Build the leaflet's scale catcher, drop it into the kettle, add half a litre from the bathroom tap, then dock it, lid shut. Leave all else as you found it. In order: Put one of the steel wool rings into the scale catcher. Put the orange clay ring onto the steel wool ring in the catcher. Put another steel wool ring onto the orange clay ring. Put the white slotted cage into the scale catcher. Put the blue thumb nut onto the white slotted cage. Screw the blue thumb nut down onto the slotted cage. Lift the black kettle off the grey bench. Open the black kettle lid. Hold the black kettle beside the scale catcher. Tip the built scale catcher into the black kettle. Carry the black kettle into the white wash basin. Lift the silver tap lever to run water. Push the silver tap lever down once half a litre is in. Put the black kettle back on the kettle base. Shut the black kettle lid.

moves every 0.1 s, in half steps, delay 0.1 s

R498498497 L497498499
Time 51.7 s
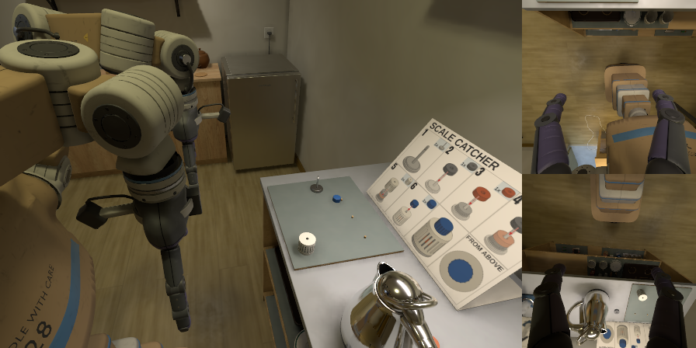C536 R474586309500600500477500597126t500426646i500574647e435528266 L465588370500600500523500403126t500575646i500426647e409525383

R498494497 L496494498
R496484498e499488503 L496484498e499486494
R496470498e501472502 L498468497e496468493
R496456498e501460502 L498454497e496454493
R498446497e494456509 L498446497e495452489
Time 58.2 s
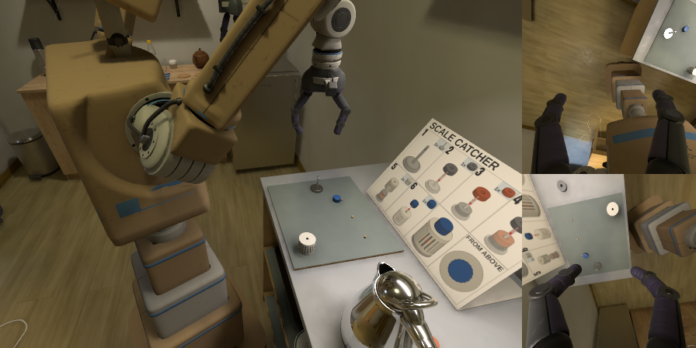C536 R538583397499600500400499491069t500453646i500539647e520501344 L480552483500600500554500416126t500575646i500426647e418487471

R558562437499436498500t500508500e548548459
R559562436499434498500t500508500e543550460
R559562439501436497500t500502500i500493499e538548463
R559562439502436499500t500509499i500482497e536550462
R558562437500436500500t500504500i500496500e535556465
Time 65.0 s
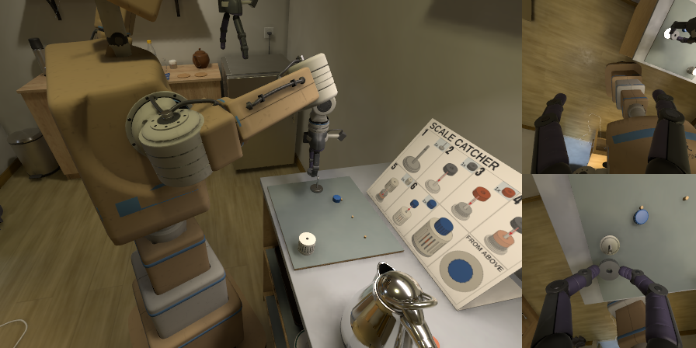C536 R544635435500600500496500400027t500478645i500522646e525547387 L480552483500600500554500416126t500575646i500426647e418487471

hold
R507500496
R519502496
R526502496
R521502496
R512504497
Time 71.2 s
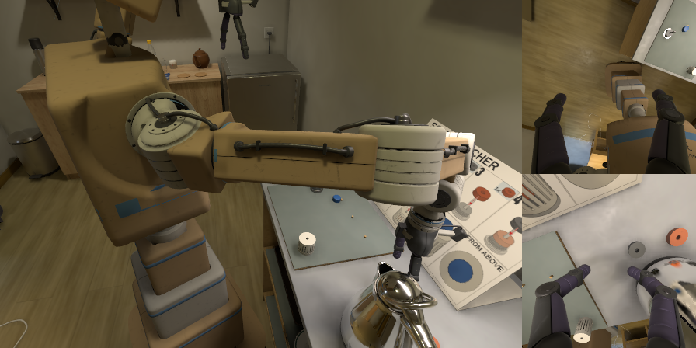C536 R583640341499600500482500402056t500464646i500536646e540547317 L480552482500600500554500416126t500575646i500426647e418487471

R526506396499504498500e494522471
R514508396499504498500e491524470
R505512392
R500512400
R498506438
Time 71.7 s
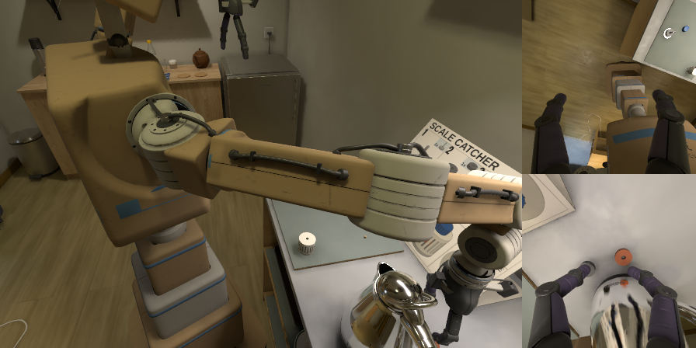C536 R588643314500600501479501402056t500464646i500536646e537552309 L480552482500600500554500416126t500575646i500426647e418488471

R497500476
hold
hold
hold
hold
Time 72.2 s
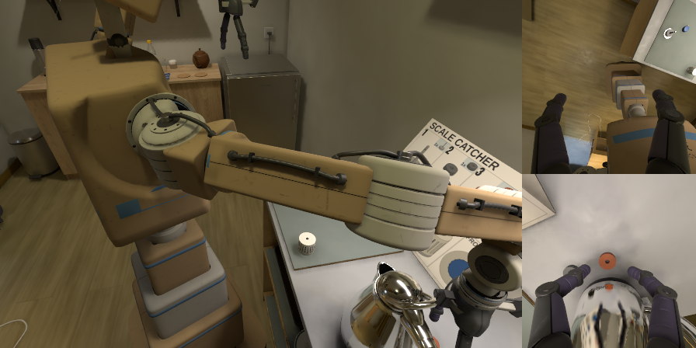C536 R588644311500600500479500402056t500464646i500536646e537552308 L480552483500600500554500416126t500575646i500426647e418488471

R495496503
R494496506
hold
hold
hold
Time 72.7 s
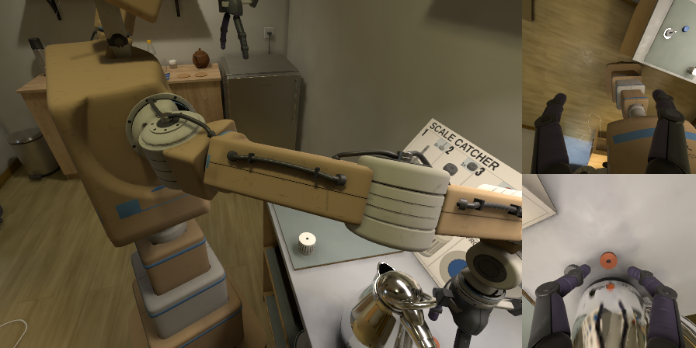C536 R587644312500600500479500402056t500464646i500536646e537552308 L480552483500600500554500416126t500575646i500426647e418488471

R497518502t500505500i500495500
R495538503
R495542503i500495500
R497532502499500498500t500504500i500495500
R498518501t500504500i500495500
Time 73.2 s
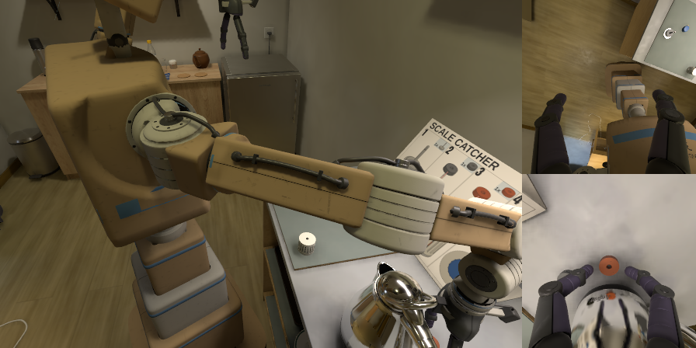C536 R587652312500600500479500402045t500469646i500531646e538557310 L480552482500600500554500416126t500575646i500426647e418488471

R496508500t500504500i500495500
R496500500t500504500i500495500
Rt500504500i500495500
Rt500504500i500495500
Rt500504500i500495500
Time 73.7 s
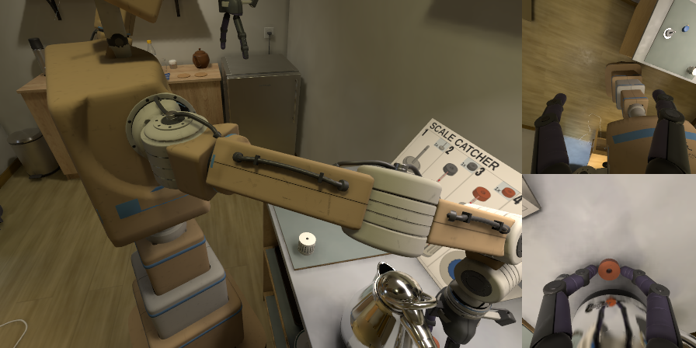C536 R587653312500600500479500402031t500476646i500523647e538558310 L480552482500600500554500416126t500575646i500426647e418488471

Rt500501500i500499500
Rt500505499i500492498
Rt500511497i500483494
R497490502t500516494i500476490
R497464511
R497436525t500517494i500476491
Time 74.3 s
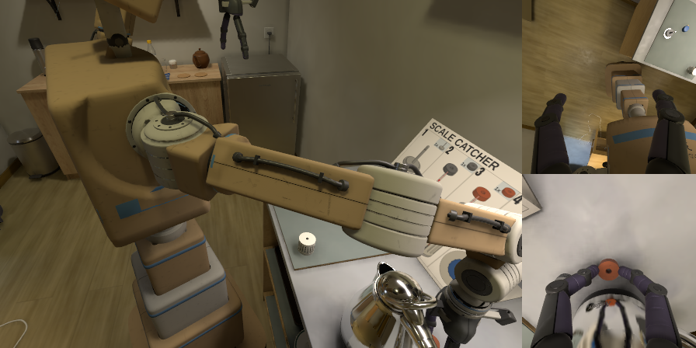C536 R588651313500600500479500402027t500478645i500521646e538556309 L480552482500600500554500416126t500575646i500426647e418488471

R497434560
R494452590
R483468611
R471478614
R460484611
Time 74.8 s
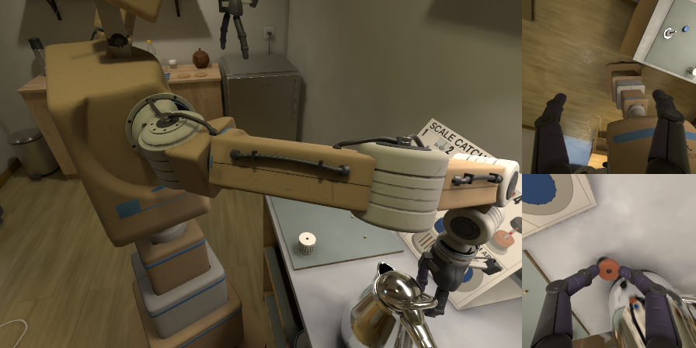C536 R585640335501600500479500402027t500478645i500521646e539550314 L480552483500600500554500416126t500575646i500426647e418488471

R455488607
R453490603
R451490609
R451490609
R452492606e512492565
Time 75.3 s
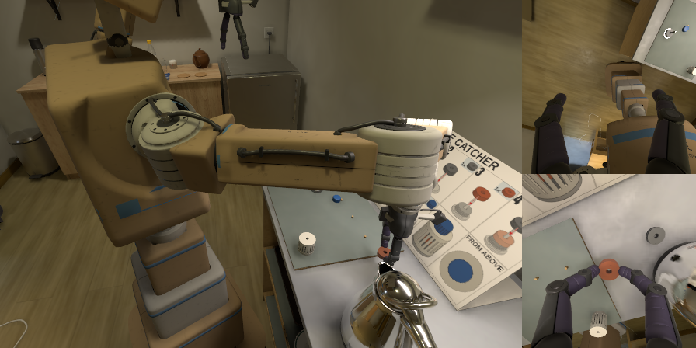C536 R574638362501600499479500402027t500478645i500521646e542549324 L480552483500600500554500416126t500575646i500426647e418488471

R452492606e508484579
R454490605e504484584
R452490606
R454490605
R453490608
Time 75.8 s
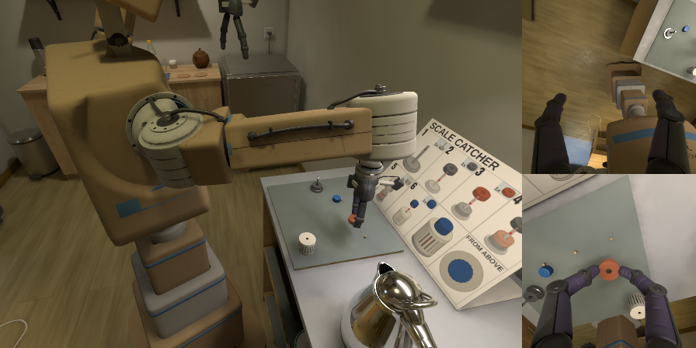C536 R563637389500600500479500402027t500478645i500521646e543546344 L480552483500600500554500416126t500575646i500426647e418487471

R453492608
R453490608e473492605
R454490605e466492602
R453488608e455496607
R453492603
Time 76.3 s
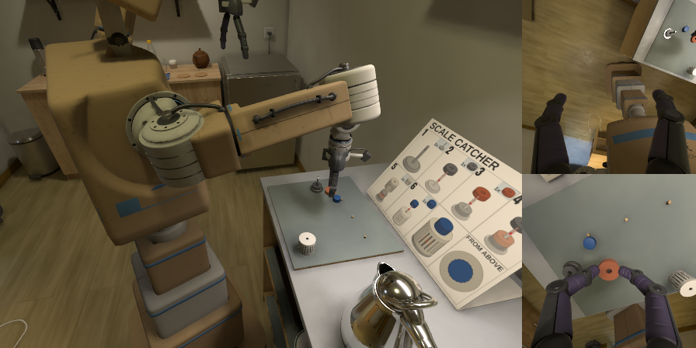C536 R552635417500600499479499402027t500478645i500521646e536545370 L480552483500600500554500416126t500575646i500426647e418487471

R454490605
R457492599
R472494562
hold
R497498499
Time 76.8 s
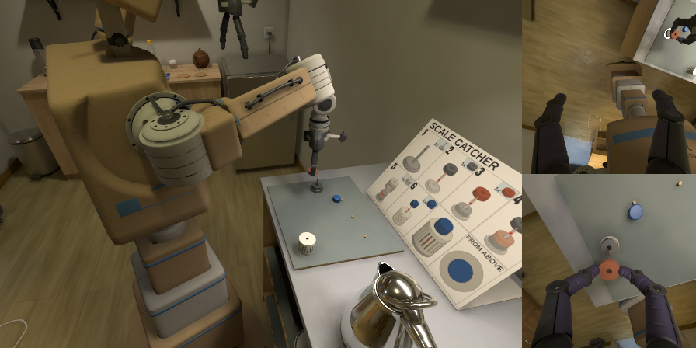C536 R544634437500600499479499402027t500478645i500521646e523548389 L479552483500600500554500416126t500575646i500426647e418487471

hold
hold
hold
hold
R499496494
R499498491
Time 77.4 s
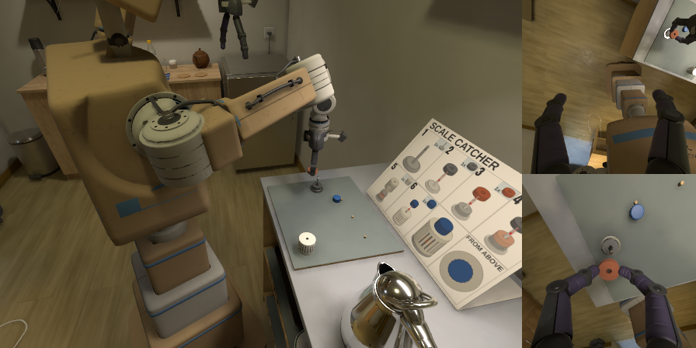C536 R544634437500600500479500402027t500478645i500521646e523548388 L480552483500600500554500416126t500575646i500426647e418487471

hold
hold
hold
R506498494
R516500492
R523502491
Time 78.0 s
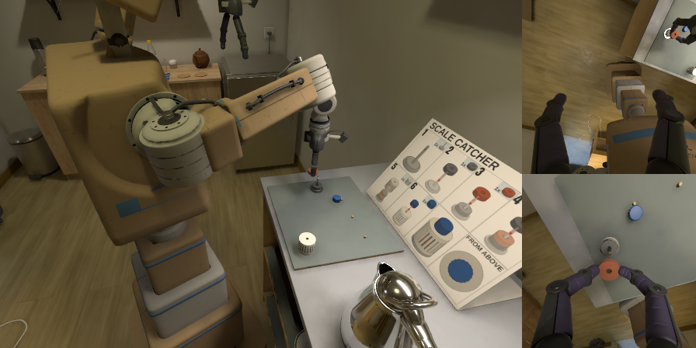C536 R545635436500600500479500402027t500478645i500521646e524548388 L480552483500600500554500416126t500575646i500426647e418487471

R521504492
R510504494
R502504496
R498506497
R497508495
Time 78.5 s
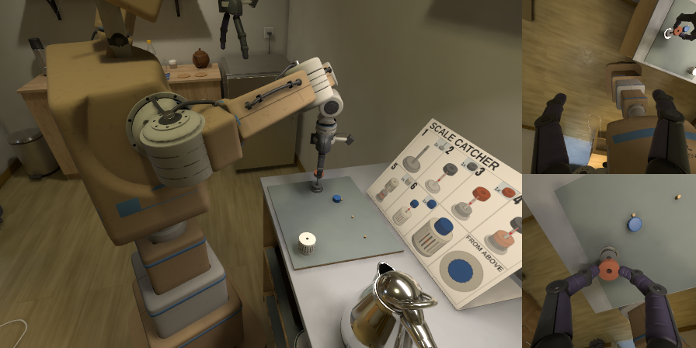C536 R549636435500600500479500402027t500478645i500521646e523550389 L480552483500600500554500416126t500575646i500426647e418487471

R497508495
R497512495
R498530497
R496546498
R496538498
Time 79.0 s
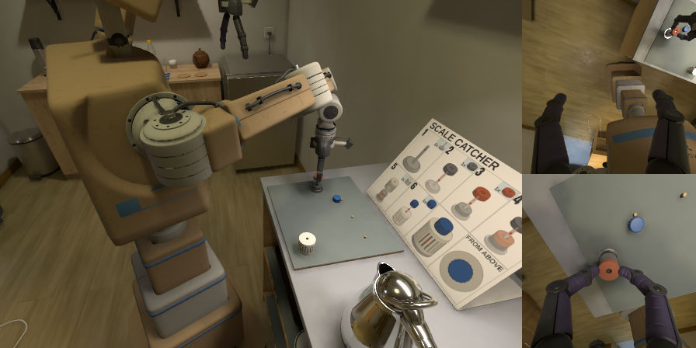C536 R549642435500600500479500402027t500478645i500521646e522555390 L480552483500600500554500416126t500575646i500426647e418487471

R498520497
R498506497
hold
hold
hold
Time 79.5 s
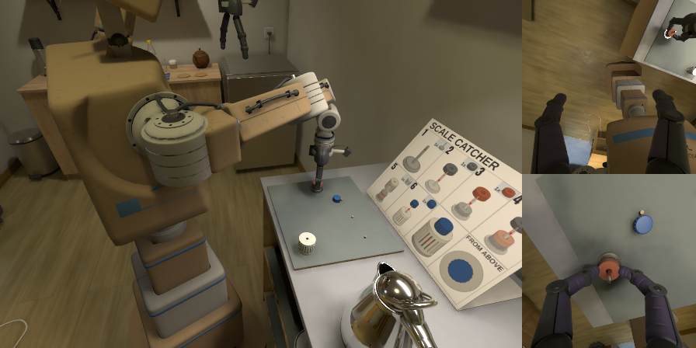C536 R549647435500600500479500402027t500478645i500521646e522557391 L480552483500600500554500416126t500575646i500426647e418487471

Rt500508497i500487496
Rt500499500i500499500
Rt500498500i500502500
Rt500496500i500504500
Rt500490500i500511500
Rt500487500i500514500
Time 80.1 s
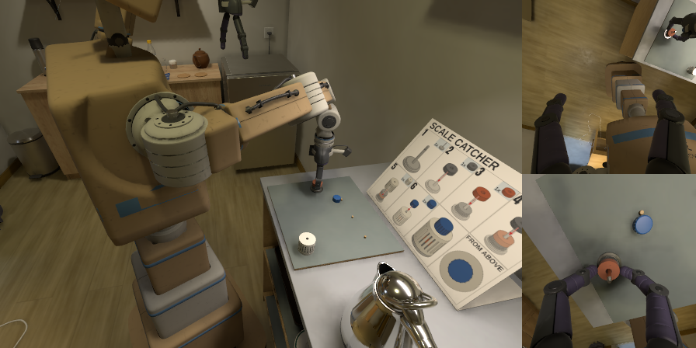C536 R549646435500600500479500402038t500472646i500526647e522557391 L480552483500600500554500416126t500575646i500426647e418487471

Rt500491500i500510500
hold
hold
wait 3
R497476495
R497438495
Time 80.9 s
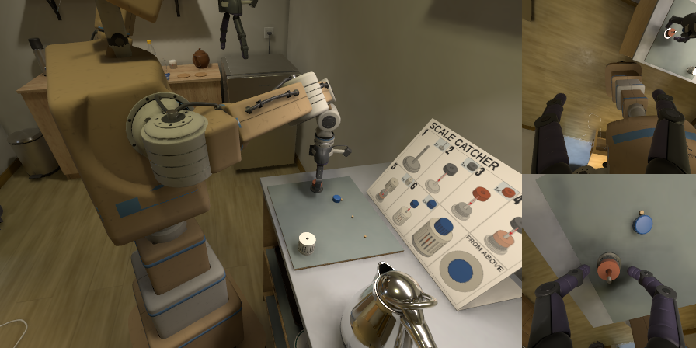C536 R549646435500600500479500402056t500463646i500536647e522556390 L480552483500600500554500416126t500575646i500426647e418487471

R506426475500498500500
R518452440498492501500
R528482411499488503500
R534498398501488502500
R536502397501488502500
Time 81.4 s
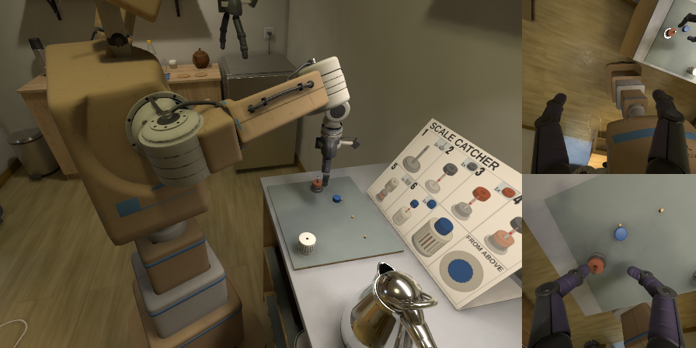C536 R554635423500600500485500401056t500463646i500536647e534546373 L480552483500600500554500416126t500575646i500426647e418487471

R535506395498486501500
R534506398498486501500
R536506397500488500500
R537504398500488500500
R535504399498486501500
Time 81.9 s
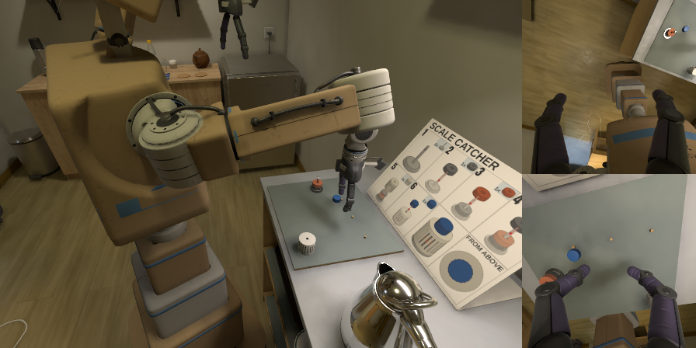C536 R563637397500600501496501400056t500463646i500536647e542544350 L480552483500600500554500416126t500575646i500426647e418487471

R536506401498486501500
R536506401500488500500
R535504399500488500500e501512429
R533504400499488498500
R535504399499488498500
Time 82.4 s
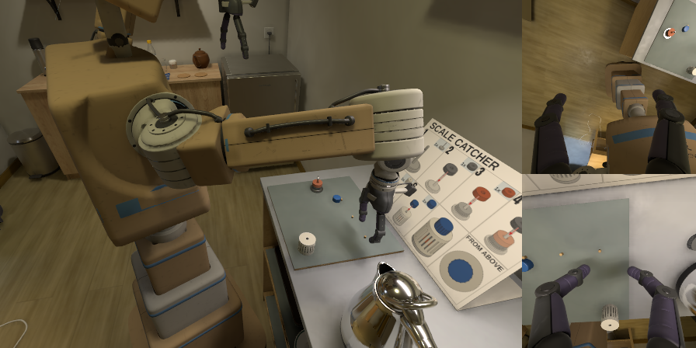C536 R573639371500600501508501400056t500463646i500536647e543546331 L480552482500600500554500416126t500575646i500426647e418487471

R536504401500486500500e494516452
R532506401500488500500
R526508400499490498500
R521506396499494498500
R514508396
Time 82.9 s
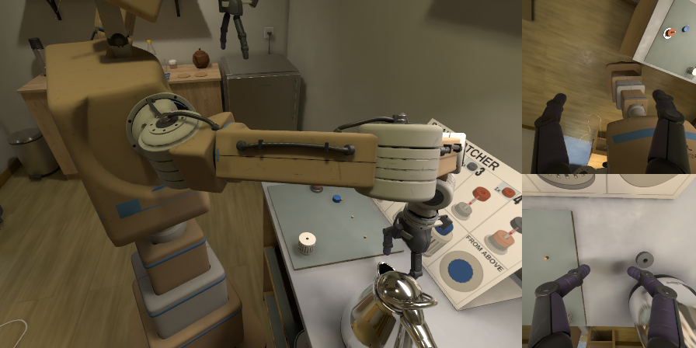C536 R582642345500600501518501402056t500463646i500536647e540548317 L480552482500600500554500416126t500575646i500426647e418487471

R506508417e489520467
R500502458
hold
R497496502
hold
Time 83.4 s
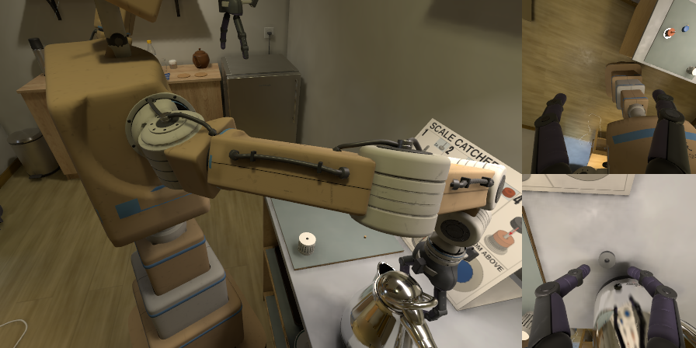C536 R584644331500600501519501402056t500463646i500536647e538551311 L480552483500600500554500416126t500575646i500426647e418487471

hold
hold
R496496505
hold
hold
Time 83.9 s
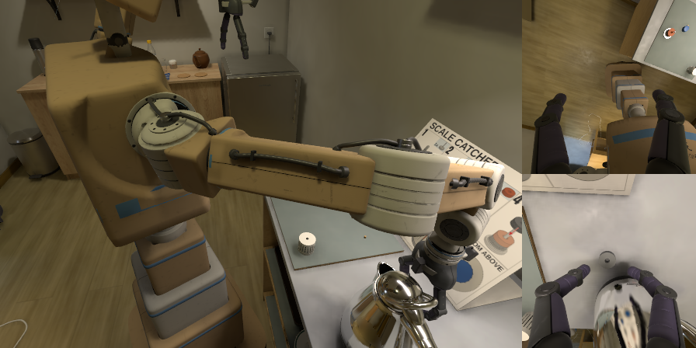C536 R584644332500600500519500402056t500463646i500536647e538551311 L480552482500600500554500416126t500575646i500426647e418487471

hold
hold
R496518500500498500500t500505500i500495500
R497538502
R497544502i500495500
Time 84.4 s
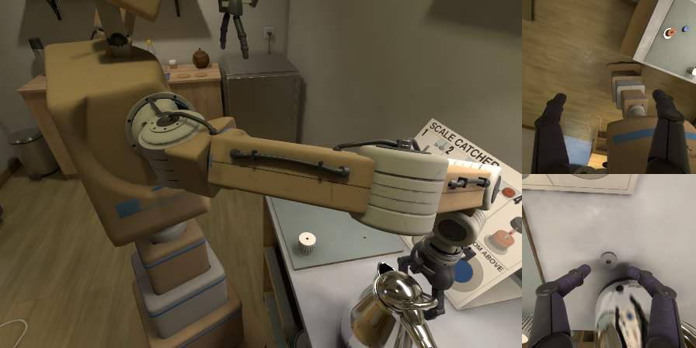C536 R583648332499600500520500402050t500467646i500533647e539553313 L480552482500600500554500416126t500575646i500426647e418487471

R498532501499500498500t500504500i500495500
R497518499t500504500i500495500
R498508501t500504500i500495500
Rt500504500i500495500
Rt500504500i500495500
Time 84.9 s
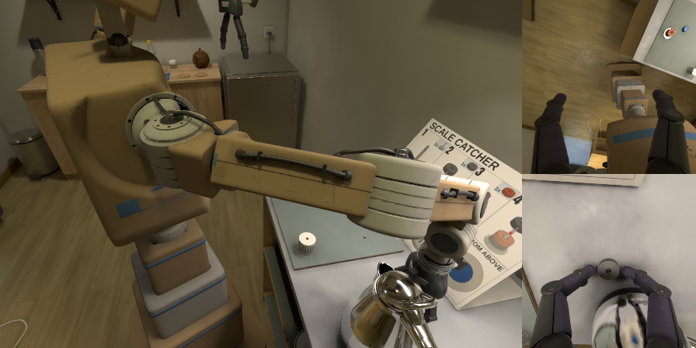C536 R584653332500600500520500402037t500472646i500526647e540556314 L480552482500600500554500416126t500575646i500426647e418487471

R496496500t500504500i500495500
Rt500504500i500495500
Rt500504500i500495500
Rt500503499i500495498
Rt500509497i500486495
R497490502t500514495i500478491
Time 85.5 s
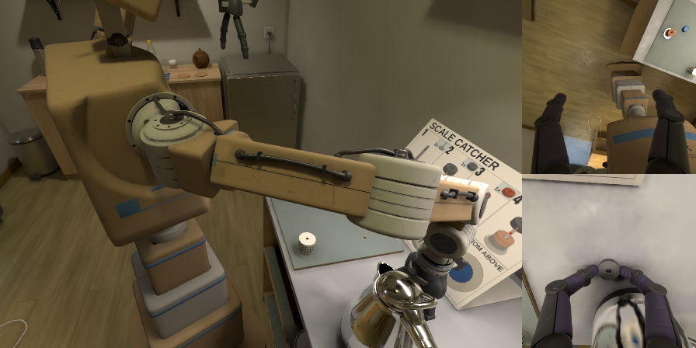C536 R584653332500600500520500402029t500476646i500522647e539556314 L480552482500600500554500416126t500575646i500426647e418487471

R496464512t500516494i500477490
R493436527i500477491
R487436559t500516494
R480452591
R470468609
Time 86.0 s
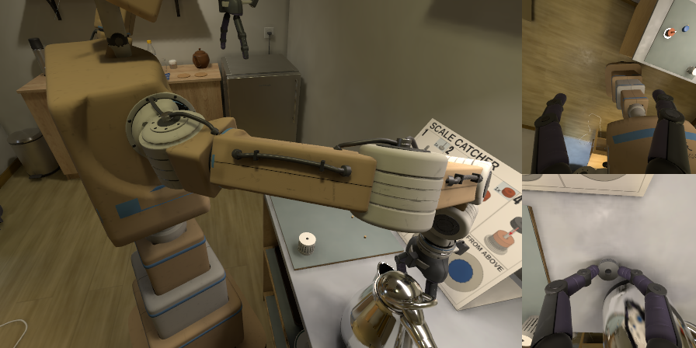C536 R582643340501600500520500402027t500477645i500520646e540550316 L480552482500600500554500416126t500575646i500426647e418487471

R462476614
R455484607
R451488604
R451488604
R449488605
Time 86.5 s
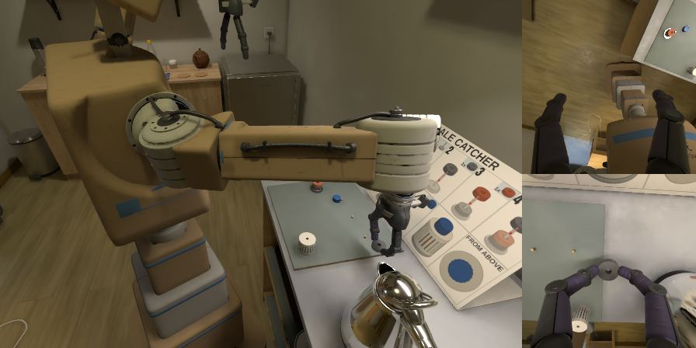C536 R573639368500600499520499402027t500477645i500520646e543548331 L480552482500600500554500416126t500575646i500426647e418487471

R448490607e501488583
R448490607e496480589
R448488607
R449488605
R450488607
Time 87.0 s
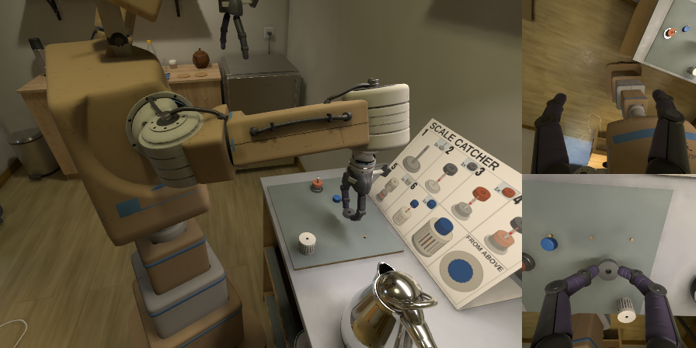C536 R560637396500600499520499402027t500477645i500520646e542546352 L480552483500600500554500416126t500575646i500426647e418487471

R448490604
R448490604
R449488608
R448490607e440498606
R452490599e433500601
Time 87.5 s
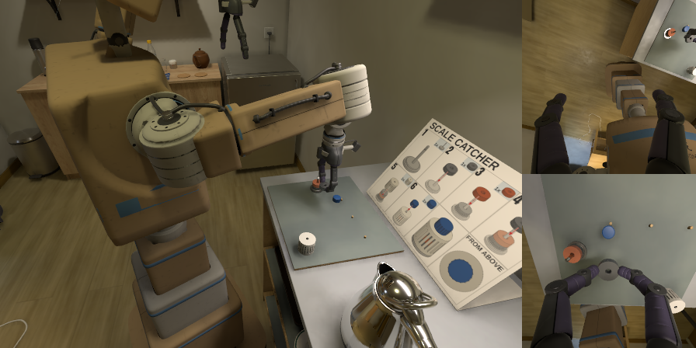C536 R548635423500600499519500402027t500477645i500520646e532546378 L480552483500600500554500416126t500575646i500426647e418487471

R470490563e451500565
R486494523
hold
hold
hold
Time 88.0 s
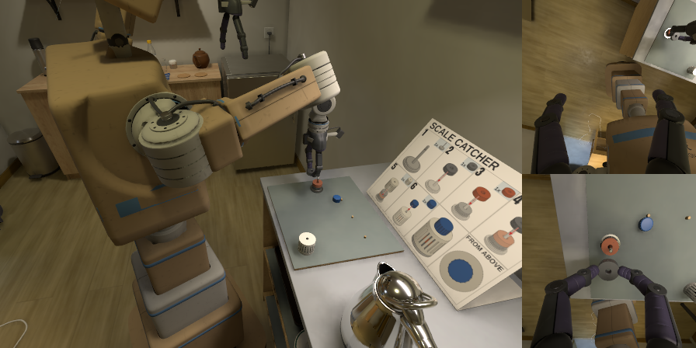C536 R543634434500600500520500402027t500477645i500520646e526546386 L480552483500600500554500416126t500575646i500426647e418488471

hold
R500500496
R500500493
hold
hold
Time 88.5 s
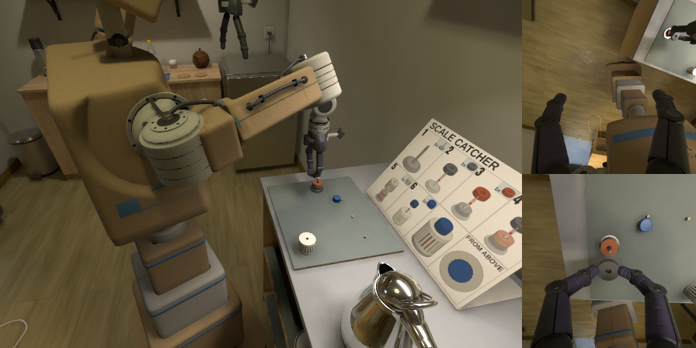C536 R544634434500600500520500402027t500477645i500520646e526546385 L480552483500600500554500416126t500575646i500426647e418488471

hold
R509500499
R520502502
R525504503
R523502503
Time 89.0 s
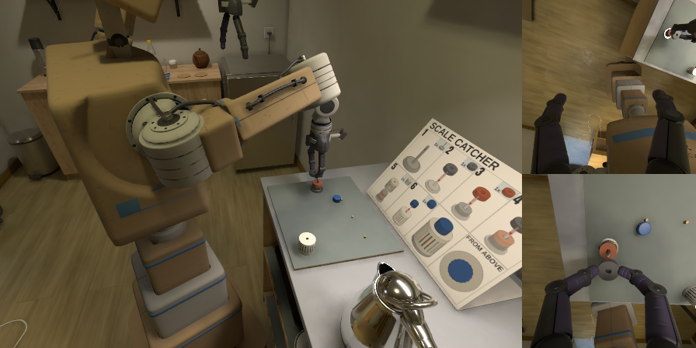C536 R547635434500600500520500402027t500477645i500520646e524548387 L480552483500600500554500416126t500575646i500426647e418488471

R513502502
R502504499
R498506497
R498508497
R498510497
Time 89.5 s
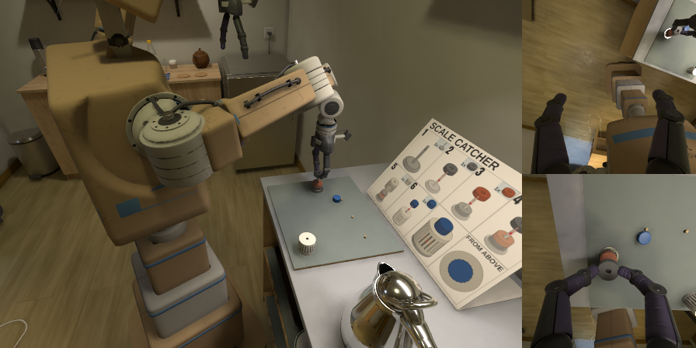C536 R549637435500600500520500402027t500477645i500520646e523550389 L480552483500600500554500416126t500575646i500426647e418488471

R498512497
R497518495
R495526496
R495524496
R498514497
